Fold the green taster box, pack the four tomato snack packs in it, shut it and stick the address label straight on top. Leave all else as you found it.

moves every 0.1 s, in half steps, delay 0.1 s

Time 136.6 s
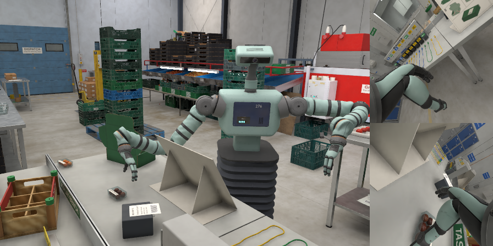C513 R428640563490599487560495420081t513474594i518605595m504605596e473618618 L653619540502600500562499579058t513496605i518425605m504426605e719567610

R449502475496480504500
hold
hold
hold
hold
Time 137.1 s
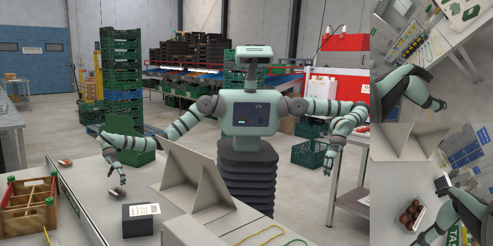C513 R419641558490598484569495428081t513474594i518605595m504605596e468610612 L653619540502600500562499579058t513496605i518425605m504426605e719567610

hold
R502528500
R502556500
R502564502
R502560502
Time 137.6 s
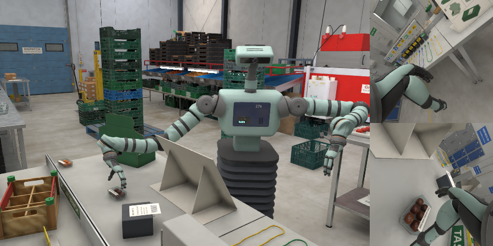C513 R419650558490598484569495428081t513474594i518605595m504605596e469612612 L653619540502600500562499579058t513496605i518425605m504426605e719567610

R502536502
hold
hold
hold
R500496502
Rt500502502i500495503m500497502
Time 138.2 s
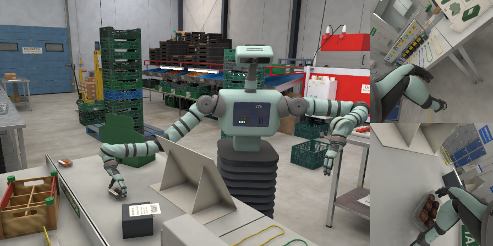C513 R419656558490598484569495428081t513474594i518605595m504605596e470612611 L653619540502600500562499579058t513496605i518425605m504426605e719567610

Rt500507505i500490507m500492506
Rt500511507i500487509m500488508
Rt500510506i500487507m500488507
Rt500507504i500499500m500487505
Rt500499500i500502498m500488503
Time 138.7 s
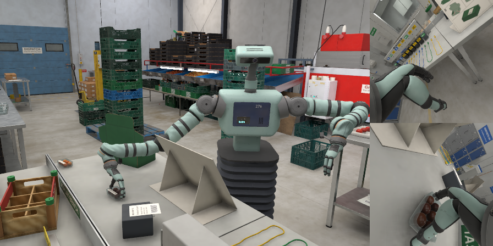C513 R419656558490598483569495428081t512482600i518594602m504591604e470612611 L653619540502600500562499579058t513496605i518425605m504426605e719567610

Rt500493495i500504497m500489501
Rm500489500
Rt500500499i500497501m500501500
Rt500518508i500491504m500503500
Rt500524509i500489504m500503500
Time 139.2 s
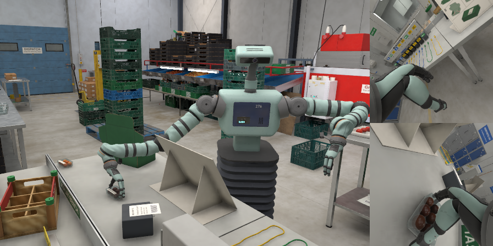C513 R419656558490598484569495428081t512479598i517591603m504583605e470612611 L653619540502600500562499579058t513496605i518425605m504426605e719567610

Rt500518507i500494502m500499500
Rt502512504
Rt502507502i500493502
Rm500497500
R502488502t502508502i499493502
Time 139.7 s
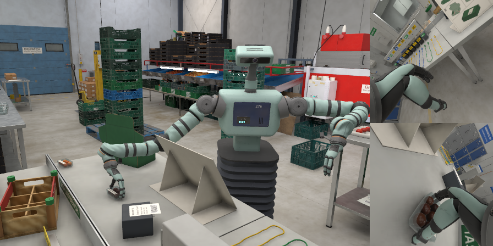C513 R419656558490598484569496428081t512489602i518589604m504584605e470612611 L653619540502600500562499579058t513496605i518425605m504426605e719567610

R506470504
R523442511t500507502i499492502m500496500
R543416522498502500500
R551406529498504500500
R553404529e499514552
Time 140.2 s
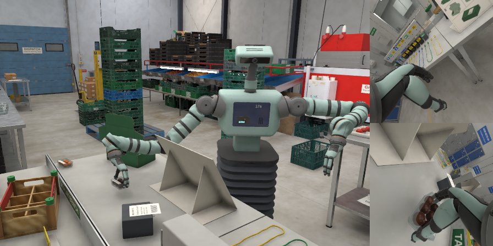C513 R427639562488598483568495426081t513489603i517588604m504583605e473618619 L653619540502600500562499579058t513496605i518425605m504426605e719567610

R553404525500502498500t498508502m500496501e487498555
R553404521e477484559
R553404519500502498500e471472557
R555406517e469464551
R557404513e466456542
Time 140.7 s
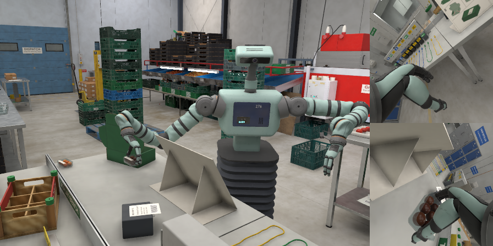C513 R441614567488598484566496425081t512489603i517588604m504583606e467614634 L653619540502600500562499579058t513496605i518425605m504426605e719567610

R559404513500500496500e466452536
R562408511500502496500
R562408507
R566410501498502498500
R570412500e472440499
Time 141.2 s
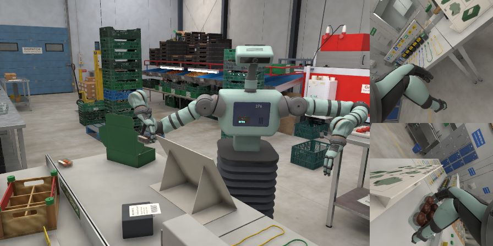C513 R458589569488598484565495424081t512489603i517587604m504583606e457598641 L653619540502600500562499579058t513496605i518425605m504426605e719567610

R574416496500502498500e473438489
R577420490
R581430482
R587436476
R592446471498502500500e486428461
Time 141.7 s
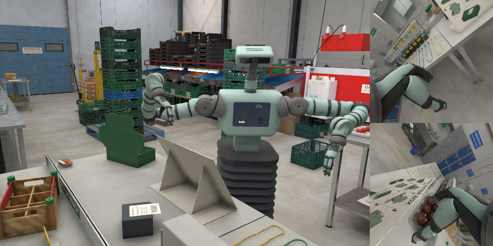C513 R480570566488598485564496423081t512489603i517587604m504583606e451579636 L653619540502600500562499579058t513496605i518425605m504426605e719567610

R594458463e492424454
R595476453
R587488450498502498500
R552494471t500512503i501490502m500491500
R516496493
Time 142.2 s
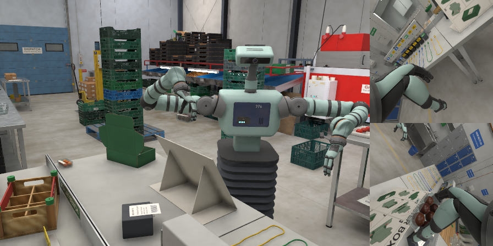C513 R502564555487598485562497422081t512489603i517586605m504582606e450557627 L653619540502600500562499579058t513496605i518425605m504426605e719567610

R502496502
hold
R498496502
B497498501
B491493502
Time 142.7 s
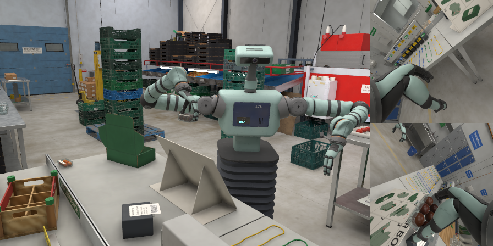C513 R502564555488598484562495422081t512489603i518583605m504581606e450558627 L653619540502600500562499579058t513496605i518425605m504426605e718567611

B485488504
Rt500514504i499494502 B480484505
B474479506
B469475508
B464471509
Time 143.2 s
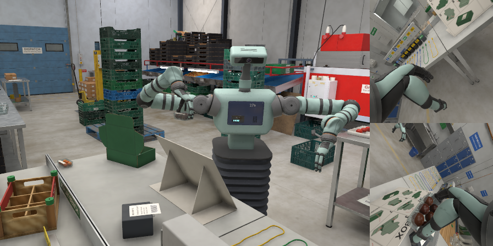C513 R495564566488598484564495423081t512487602i517586605m504581606e441558637 L646619555502600500560499580058t513496605i518425605m504426605e710566627

B460468510
B457465511
B453462512
B450460512
B448458513
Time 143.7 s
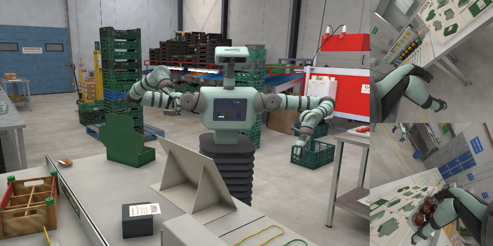C513 R479564588489598484567495426081t512488603i517586605m504581606e422558656 L630619583501600500557499582058t513496605i518425605m504426605e691566658

B447457514
B446456514
B447456513
B447457513
B448458513
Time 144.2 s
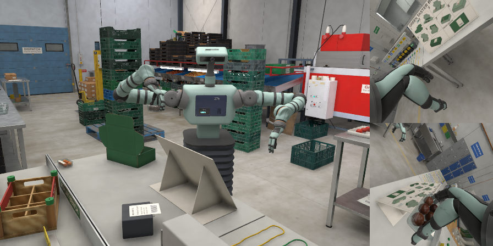C513 R458564613490598483571495430081t512488603i517586605m504581606e398558678 L610619617502600500552499585058t513496605i518425605m504426605e666567694

B450460513
B453462512
B456464511
B459467510
B464471509
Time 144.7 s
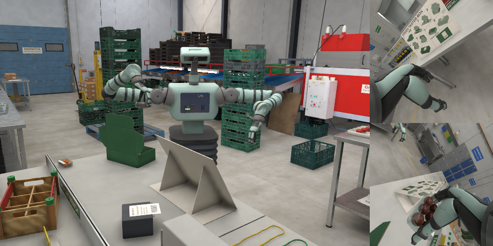C513 R439564635491598482574495433081t512488603i517586605m504581606e376558696 L590619645502600500548499588058t513496605i518425605m504426605e644567724

B469475508
B474479507
B479483505
B484487504
B490492503
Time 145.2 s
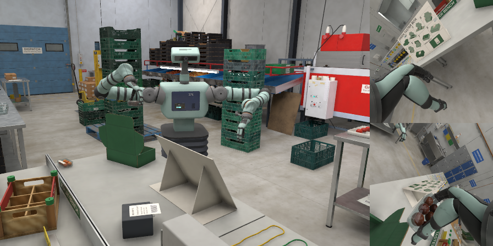C513 R429564645491598482576495435081t512488603i517586605m504581606e365558705 L580619659502600500546499589058t513496605i518425605m504426605e631567740

hold
hold
B500500500
B498499500
B497498500
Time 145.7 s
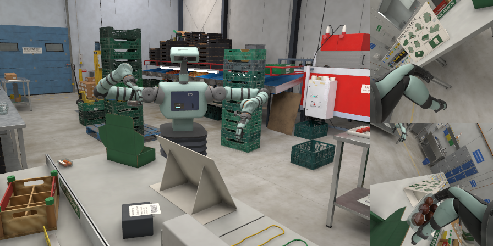C513 R429564645491598483576495435081t512488603i517586605m504581606e364558706 L580620659501600500546499589058t513496605i518425605m504426605e630567741

B497497501
B496497501
B495496501
B495496501
B495496502
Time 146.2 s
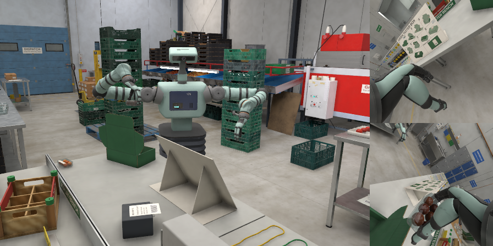C513 R427564648491598482576495435081t512488603i517586605m504581606e362558708 L577619662502600500546499589058t513496605i518425605m504426605e628567744

B494495502
B493495501
B493495501
B493494502
B493493502
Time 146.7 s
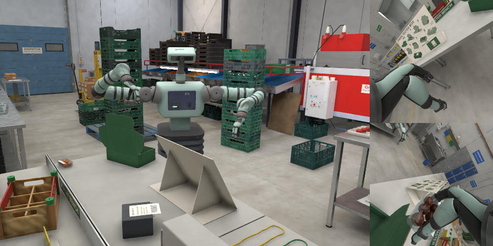C513 R424564651491598482577495436081t512488603i517586605m504581606e358558710 L575619666502600500545499589058t513496605i518425605m504426605e625567748

B492494502
B492494502
B492494502
B492493502
B492493502
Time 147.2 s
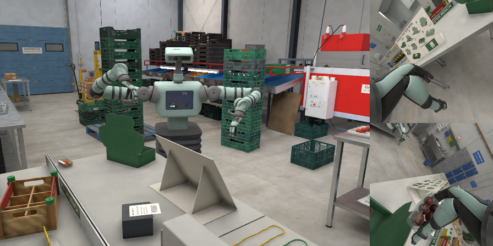C513 R421564654491598482577495436081t512488603i517586605m504581606e354558713 L571619671502600500544499590058t513496605i518425605m504426605e620567753

B492494502
B492494502
B492494502
B492494502
B493494502
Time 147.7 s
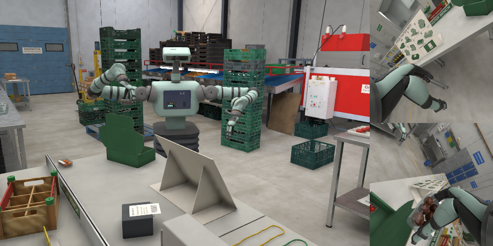C513 R417564657492598482578495437081t512488603i517586605m504581606e351558716 L567619675502600500544499590058t513496605i518425605m504426605e616567758

B493494502
B493495502
B494495501
B495496501
B495496501
